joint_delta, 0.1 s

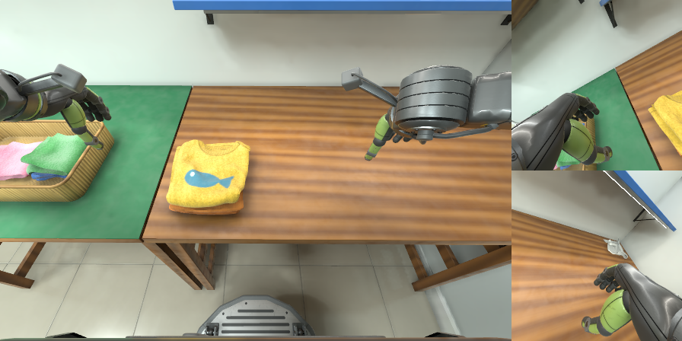R joints 128 55 -121 132 -115 90 -65, 436 -263 153, 13 -1 -99, 76 -64 10, 60, tips 15 9 124, 21 84 125, 4 84 125, -12 85 122, -27 87 109. L joints 129 80 -115 128 66 -71 64, 448 324 184, 15 -4 -99, -97 -19 -14, 63, tips 15 -8 125, 21 -85 125, 4 -86 125, -12 -86 122, -27 -88 109. Torso joints 305. Base. Head 0 52. Camera 97 0 487, 62 0 -78, 0 -100 0

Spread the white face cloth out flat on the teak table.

R500500500500500500500501t500499500i500500500m500500500r500500500 L490517504520506547451499t500500500i500499500m500500500l500500500 B500500500 E501500
